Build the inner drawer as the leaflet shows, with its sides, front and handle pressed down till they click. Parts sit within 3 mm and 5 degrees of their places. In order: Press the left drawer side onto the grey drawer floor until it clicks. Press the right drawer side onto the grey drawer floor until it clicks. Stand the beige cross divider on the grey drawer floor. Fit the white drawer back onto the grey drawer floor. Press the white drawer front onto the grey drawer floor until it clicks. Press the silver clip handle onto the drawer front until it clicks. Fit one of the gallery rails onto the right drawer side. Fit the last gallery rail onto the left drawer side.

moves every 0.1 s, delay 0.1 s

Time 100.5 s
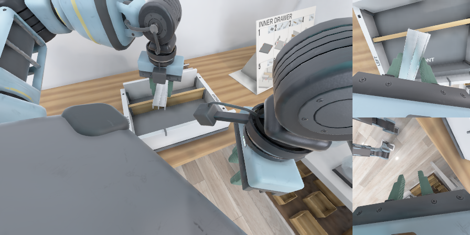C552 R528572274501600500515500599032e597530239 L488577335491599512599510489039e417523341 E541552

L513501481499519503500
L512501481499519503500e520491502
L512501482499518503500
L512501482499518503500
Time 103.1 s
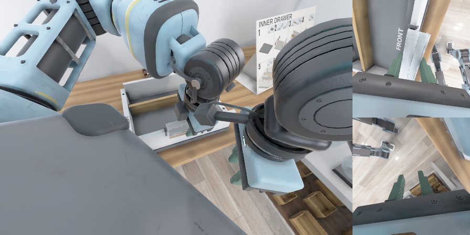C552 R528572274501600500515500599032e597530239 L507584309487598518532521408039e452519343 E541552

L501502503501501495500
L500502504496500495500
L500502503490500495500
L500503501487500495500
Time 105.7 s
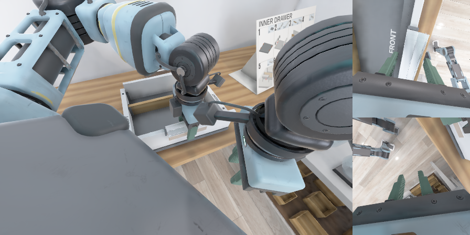C552 R528571274501600500515500599032e596530239 L506587310499600500533501406060e440526345 E541552

L500479504500498500500
L499474510500495500500
L497477518500490500496e486490497
L495487525500484500500e484494497
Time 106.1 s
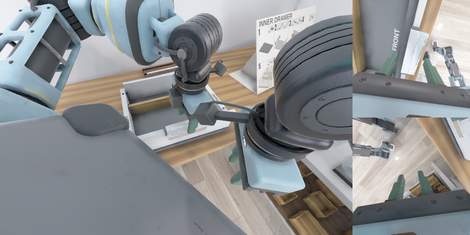C552 R528571274501600500515500599032e596530239 L506579312499600500536501407060e438522345 E541552

L495495528500481500496
L496498529500481500500
L496498528500481500496
L496499527501480500500
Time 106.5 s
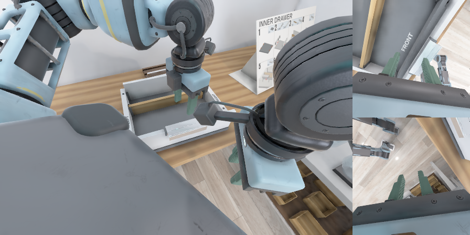C552 R528571274501600500515500599032e597530239 L504575323499600499559500419052e431522344 E541552

L496499526501480500497
L497499525500481500500
L497499525500481500497
L496500524501481500500e495500499
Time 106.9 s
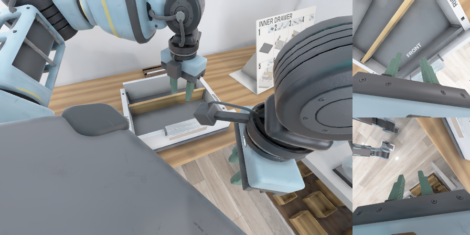C552 R528571274501600500515500599032e597530239 L503575334499600499580500440045e427523343 E541552

L496500523501481500500e494497498
L497500523501481500500
L497500523500481500495
L497500522500481500500
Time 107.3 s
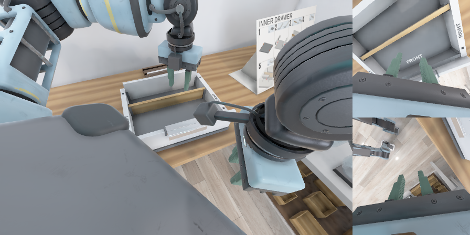C552 R528571274501600500515500599032e597530239 L501575345499600500594501465042e425523343 E541552

L496501522500481500497
L497501521501481500500
L497501520501480500500
L497501520500481500500
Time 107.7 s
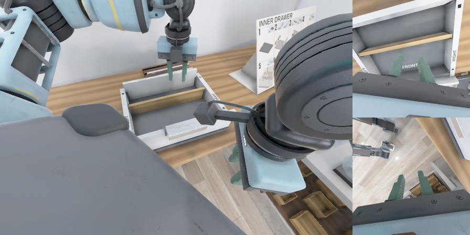C552 R528571274501600500515500599032e596529239 L499575354499600500600501493034e424524343 E541552

L497501520500481500496
L497501520501481500500
L497501519501481500500e502497500
L497502519500481500500
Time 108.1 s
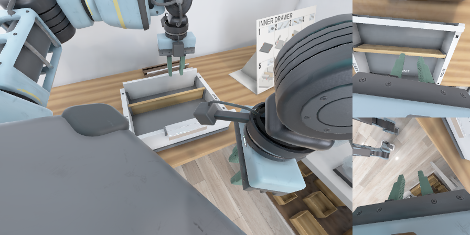C552 R528571274501600500515500599032e596529239 L498575363499600500598501522030e425525343 E541552

L498502519500480499500
L498503518500480500500
L497502518501481500500
L497502518501481500500
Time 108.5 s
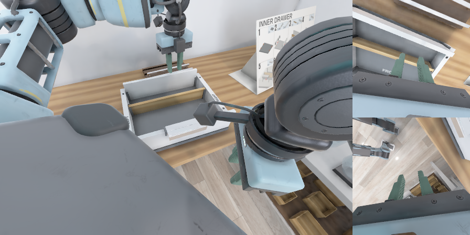C552 R528572274501600500515500599032e597530239 L497576371499600499587501550030e426525343 E541552

L497503517500481500500
L498503516500481500500
L498503516501481500500
L498503516501481500500e504498500
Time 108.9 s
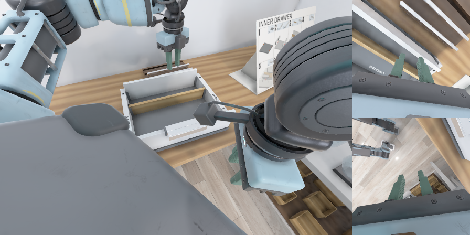C552 R528571274501600500515500599032e597530239 L496577378499600499569501572030e428525344 E541552

L498504516500481500500e505498500
L498504516500481499500
L498505515500481500500
L498505514500480500500
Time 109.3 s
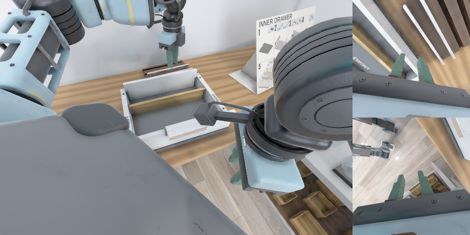C552 R528572274501600500515500599032e597530239 L495579385500600499546501589030e430526345 E541552

L498505513500481500500
L498505513501481500500
L498506513501481500500
L498507513500481500500
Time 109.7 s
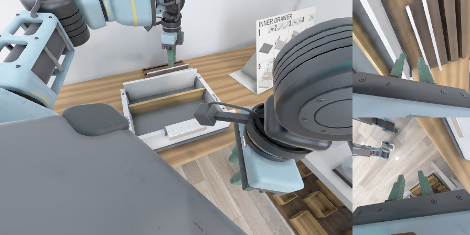C552 R528572274501600500515500599032e597530239 L494581391500600499518501598030e433527345 E541552

L498508512500481500500
L499508511500481500500
L499510509500481500500
L499512508500480500500
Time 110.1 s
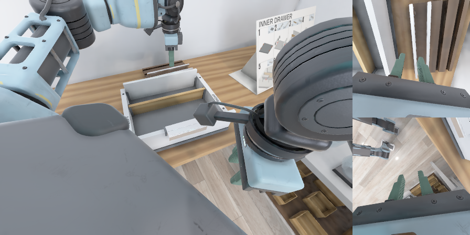C552 R528572274501600500515500599032e597530239 L493585396500600499489501599030e436528346 E541552

L499512506501482500500e503501500
L500511503501487500500
L500507501500492500500
L500503501
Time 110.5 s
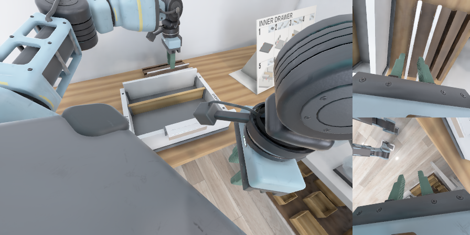C552 R528571274501600500515500599032e596529239 L493589399500600500464500593030e437529346 E541552

L500501500500499500500
L500500500
hold
L500503500
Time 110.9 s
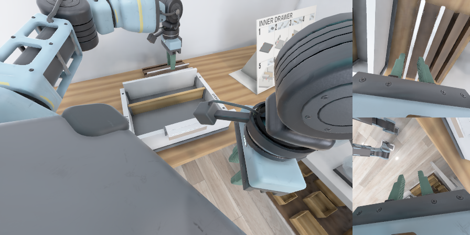C552 R528571274501600500515500599032e596529239 L493590399500600500461500592030e438529346 E541552

L500509500
L500516501
L501522501
L501522500
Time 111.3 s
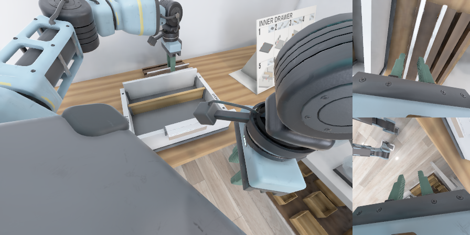C552 R528571274501600500515500599032e596529239 L493593399500600500461500592030e438531346 E541552

L500518500
L500512500
hold
hold
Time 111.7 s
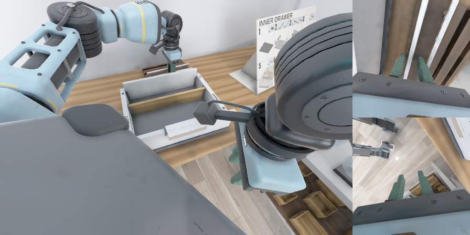C552 R528571274501600500515500599032e596529239 L493601399500600500461500592030e438534347 E541552

L500500500500500499470
hold
hold
hold
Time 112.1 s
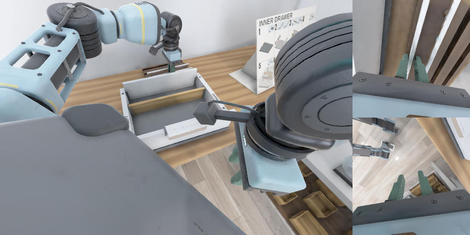C552 R528571274501600500515500599032e596529239 L493601399501600500461501592009e438534347 E541552

L500499499
L500494499
L500487500
L501478500
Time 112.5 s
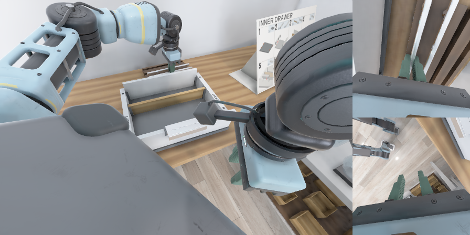C552 R528571274501600500515500599032e596529239 L493601399500600500461500592008e438534346 E541552

L500473500
L500476500
L500484500
L500492500
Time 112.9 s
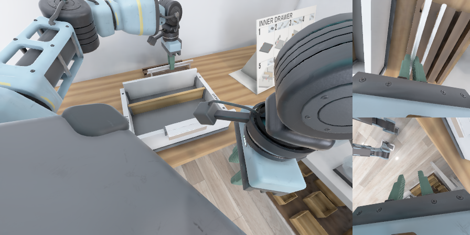C552 R528571274501600500515500599032e596529239 L493591399501600500461501592008e437530346 E541552

hold
hold
hold
L500492500500498500500
L501484500500495500500
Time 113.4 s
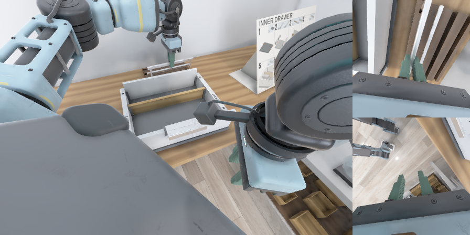C552 R528571274501600500515500599032e596529239 L493589399501600500461501592008e437530346 E541552

L504476499500489500500
L507474498500484501500
L510475496500481501500e509486497
L512480494500481500500e509487498
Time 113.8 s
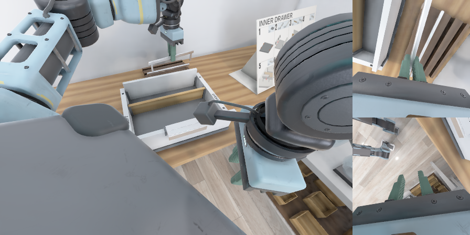C552 R528571274501600500515500599032e596529239 L494580399500600500448501585008e439526345 E541552

L513484492500481500500
L514488490500481500500
L517491487500481500500
L518492485500481500500
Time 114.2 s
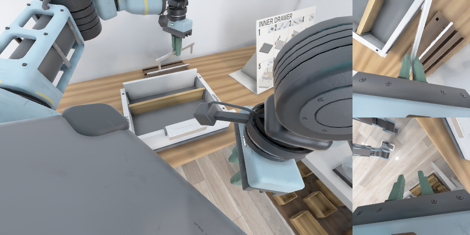C552 R528572274501600500515500599032e597530239 L500573396500600500426500567008e443522345 E541552

L518494484500481500500
L519495482500481500500
L521497480500481500500
L522498479500481500500
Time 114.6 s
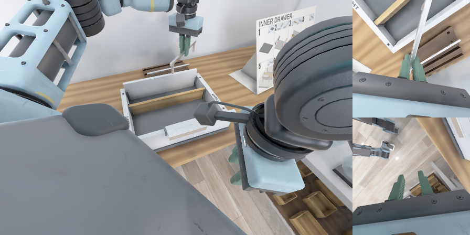C552 R528571274501600500515500599032e597530239 L508570389500600500410500543008e446520344 E541552

L522500477500481500500
L523501476500481500500e511493497
L524503474500481500500e512494497
L524506473499481500500e514495497
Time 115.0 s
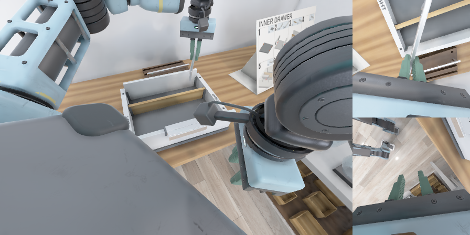C552 R528571274501600500515500599032e597530239 L518570379500600500401500516008e450517343 E541552

L524509472499480500500
L523512472500480500500
L522518473500481500500
L519522477500483500500
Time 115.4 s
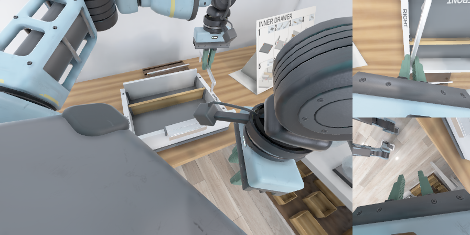C552 R528572274501600500515500599032e597530239 L528574367500600500401499487008e456516342 E541552

L513521485500487500500
L506517493500492499500
L502510497500496499500
hold
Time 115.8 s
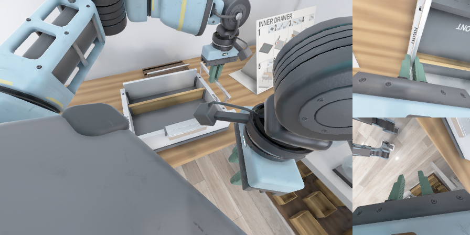C552 R528572274501600500515500599032e596530239 L534583360500600500405500468008e460518342 E541552

hold
hold
L499501501500500501500
L499503501
L500507500
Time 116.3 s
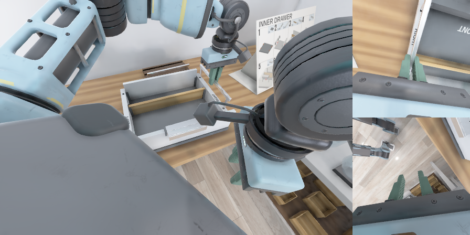C552 R528572274501600500515500599032e597530239 L534584360500600500406500466008e460519342 E541552

L500509500
L500511500
L500511500
L500511500
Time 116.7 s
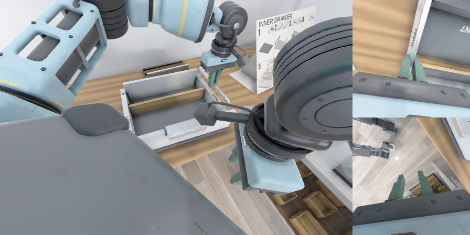C552 R528572274501600500515500599032e597530239 L534587360499600500406499466008e461520342 E541552

L500510500
L500506500
hold
hold
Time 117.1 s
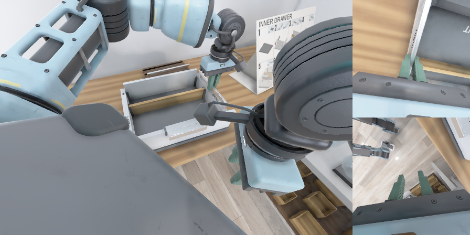C552 R528572274501600500515500599032e597530239 L534591360499600500406499467008e461522343 E541552

L500503500500500500518
hold
hold
hold
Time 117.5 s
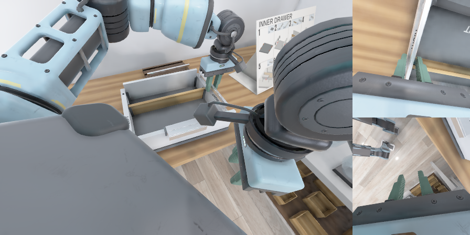C552 R528572274501600500515500599032e597530239 L534591360499600500406499467026e461522343 E541552

L500498500
L500491500
L500483500
L499475501500502500500
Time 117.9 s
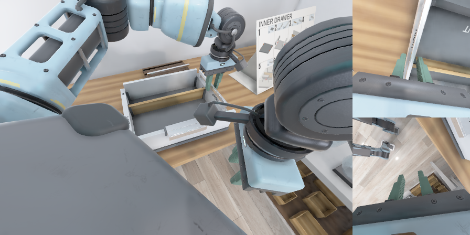C552 R528572274501600500515500599032e597530239 L534589360499600500406499467026e461522342 E541552

L496473503500506500500
L490480508500512500500
L483491513500516500500
L478497517500518500500e482499503
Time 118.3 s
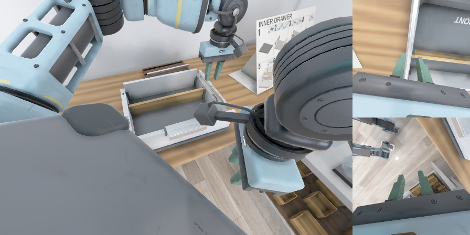C552 R528572274501600500515500599032e597530239 L531580363500600500402500479026e458518342 E541552

L475498519500519500500
L474498519500519500500
L473500520500519500500
L472500521500519501500
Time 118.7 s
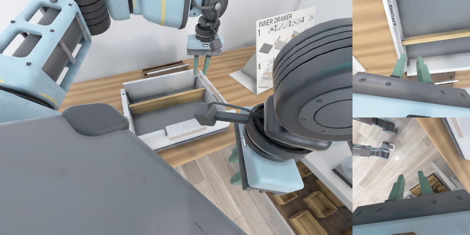C552 R528572274501600500515500599032e597530239 L520579370500600500400500506026e450519344 E541552

L471500522500519501503
L472500522500519500500
L472501521500519500500
L472502521500519500500
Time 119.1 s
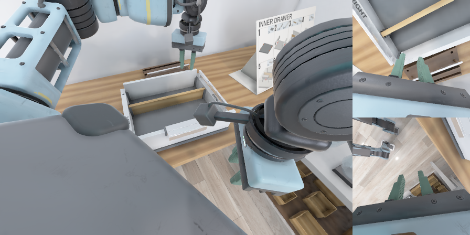C552 R528572274501600500515500599032e597530239 L508579380500600500406500534029e441521345 E541552

L471502522500519500500
L471503521500519500500
L472504521500519500500e487502499
L472504521500519500500
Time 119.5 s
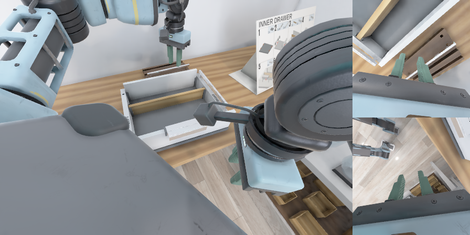C552 R528572274501600500515500599032e597530239 L496580389500600500420500559029e433524345 E541552

L473504521500519500500
L474507520500519500500
L475510519500519500500
L477513518500519500500
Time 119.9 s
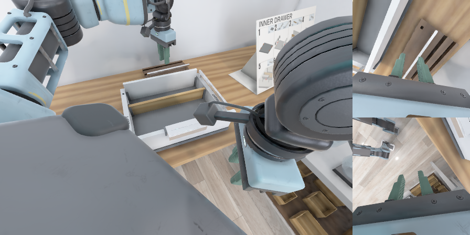C552 R528571274501600500515500599032e597530239 L484583397500600500439500579029e429526344 E541552

L480516515500518500500
L487516510500514500500
L493514505500509500500
L498508502500504500500
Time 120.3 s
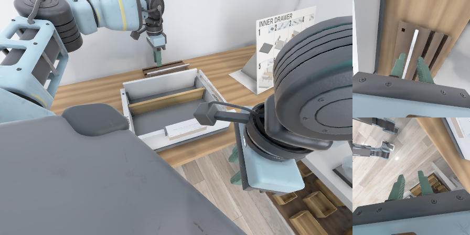C552 R528571274501600500515500599032e597530239 L477589403500600499459501591029e427530345 E541552

hold
hold
hold
L500506500
L501513500
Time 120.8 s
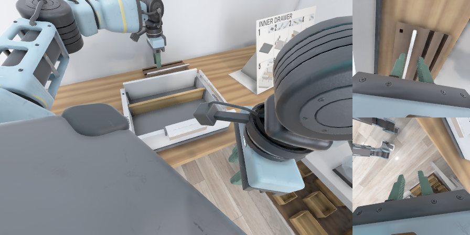C552 R528572274501600500515500599032e597530239 L476591403500600499461501592029e427531345 E541552

L501520500500501501500
L501522500
L500521500
L500515499
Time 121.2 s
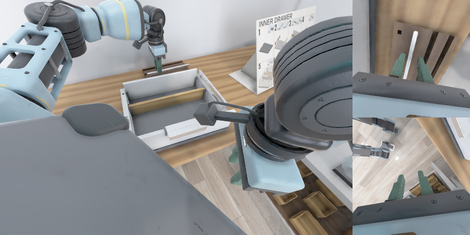C552 R528572274501600500515500599032e597530239 L477599403499600499462501593029e428534345 E541552

L500508500
hold
hold
L500500499500500500471
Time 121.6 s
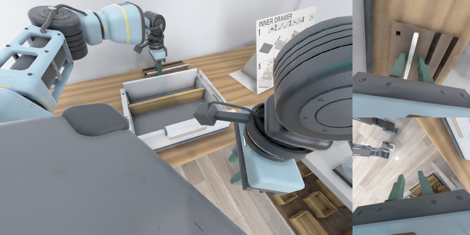C552 R528571274501600500515500599032e597530239 L476602403500600499462500593029e428535345 E541552

hold
L500500500
hold
L501499500
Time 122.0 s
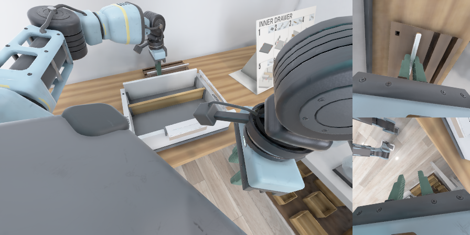C552 R528572274501600500515500599032e597530239 L476602403500600499462500592008e428535345 E541552

L500494500500500500500
L500488500
L500479500
L500473500e499487498
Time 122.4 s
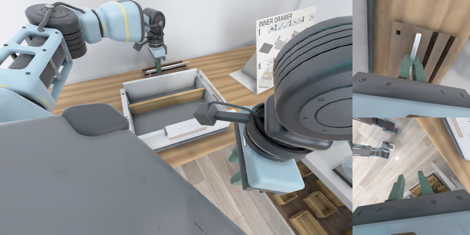C552 R528572274501600500515500599032e597530239 L476599403499600499462500592008e427534345 E541552

L500476500
L500483500
hold
L500497500
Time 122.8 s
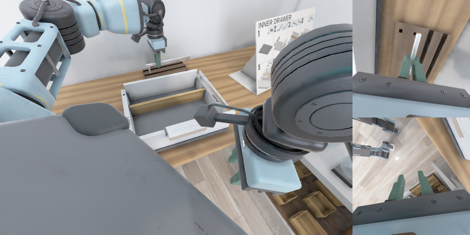C552 R529573274501600500515500599032e597530239 L477591403500600499462500592008e428531345 E541552

hold
hold
L500494499500503500500
L499487498500506500500
L497478494500511500500
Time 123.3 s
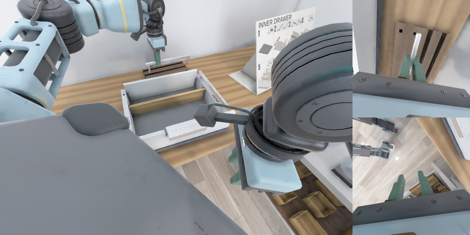C552 R529573274501600500515500599032e597530239 L477589403499600499465500594008e427531345 E541552

L495474490500515500500
L491474485500518499500
L487478481500519500500
L484483478500518500500
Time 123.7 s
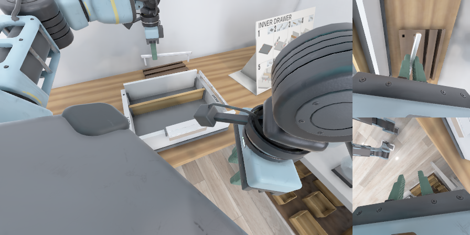C552 R529573274501600500515500599032e597530239 L474579398500600500487500599008e422528343 E541552

L483486475500518500500
L482489472499518500500
L482492470499518500500
L481495468499518500500
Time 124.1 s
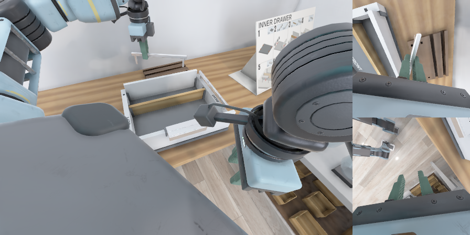C552 R529573274501600500515500599032e597530239 L466573387500600500515500599008e409528339 E541552

L481497467500518500500
L482499466499518500500
L484501467499518500500
L485502467499518501500
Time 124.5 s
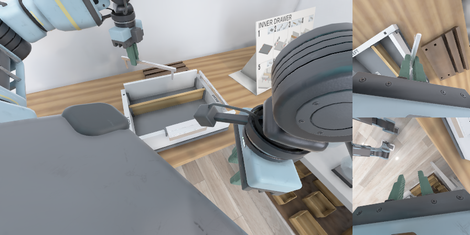C552 R529573274501600500515500599032e597530239 L459572372500600500541500591008e397533333 E541552

L485503468499518501500
L487504469499518500500
L489506471499518500500
L491507473499518500500
